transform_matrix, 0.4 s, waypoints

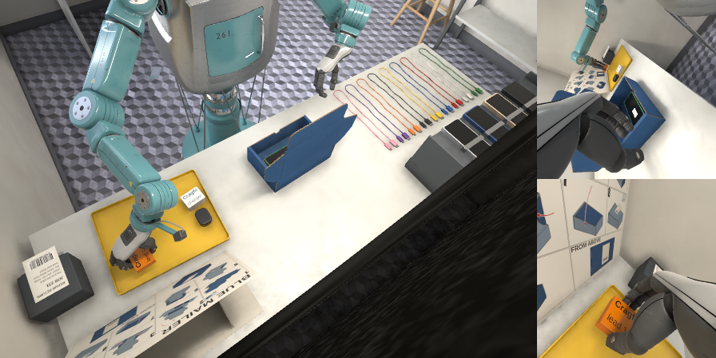R 546 -529 69, 1 0 -100, 3 -100 0, 45, tips 15 16 125, 21 76 126, 4 77 125. L 393 189 151, 31 1 -95, -13 99 -3, 30, tips 15 -24 124, 21 -69 125, 4 -70 125. Base. Camera 892 -429 890, -38 32 -87, 56 83 6
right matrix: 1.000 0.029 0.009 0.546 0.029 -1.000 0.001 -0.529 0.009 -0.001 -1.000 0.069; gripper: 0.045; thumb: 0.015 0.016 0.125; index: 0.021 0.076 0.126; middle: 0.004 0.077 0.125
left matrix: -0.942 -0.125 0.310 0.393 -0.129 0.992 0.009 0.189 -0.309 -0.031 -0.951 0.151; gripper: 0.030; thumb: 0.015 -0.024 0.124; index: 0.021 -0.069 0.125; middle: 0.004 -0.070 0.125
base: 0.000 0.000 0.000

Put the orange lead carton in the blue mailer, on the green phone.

right matrix: 0.902 0.431 -0.002 0.520 0.431 -0.902 0.003 -0.440 -0.001 -0.003 -1.000 0.102; gripper: 0.031; thumb: 0.016 0.037 0.121; index: 0.020 0.062 0.123; middle: 0.004 0.070 0.124
left matrix: -0.942 -0.125 0.310 0.393 -0.129 0.992 0.009 0.189 -0.308 -0.031 -0.951 0.151; middle: 0.004 -0.069 0.125
